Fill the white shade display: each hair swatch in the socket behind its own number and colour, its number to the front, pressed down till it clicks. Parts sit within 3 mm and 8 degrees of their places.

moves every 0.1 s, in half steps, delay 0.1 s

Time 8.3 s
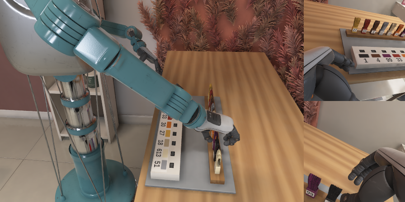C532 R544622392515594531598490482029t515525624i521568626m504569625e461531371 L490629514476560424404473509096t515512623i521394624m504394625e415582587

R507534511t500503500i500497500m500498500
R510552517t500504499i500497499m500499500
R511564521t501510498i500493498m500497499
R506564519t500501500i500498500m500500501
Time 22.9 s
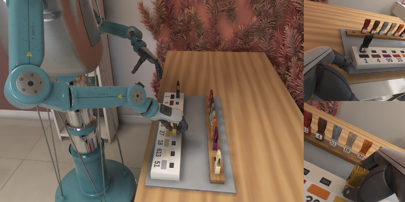C532 R515639428514594532598492480009t515536624i520559625m504560624e425570384 L490629514476560424404473509096t515512623i521394624m504394625e415582587

R500500500t501505499i500496499m500498500
R500498500t500499500i500501500m500501500
R500494500t500499500i500501500m500501500
R500480496t500499500i500502500m500502500
R499460492t500498500i500502500m500502500
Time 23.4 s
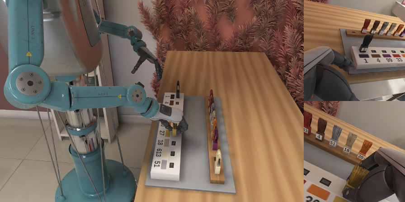C532 R515638428514594532598492481013t515534624i521561626m504562625e425570383 L490629514476560424404473509096t515512623i521394624m504394625e415582587

R499436490t500494500i500506500m500506500e504462463
R499422488t500492500i500507500m500506500
R506426487
R517440490t500496500
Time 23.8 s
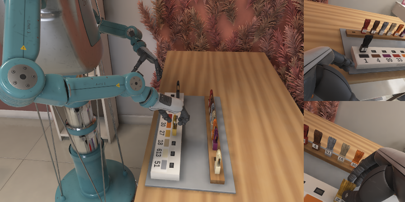C532 R515624425515594532598491480025t515528624i521567626m504568625e425561375 L490629514476560424404473509096t515512623i521394624m504394625e415582587

R543458491500498500500
R565476488498498500500
R582494482
R590506479500500498500
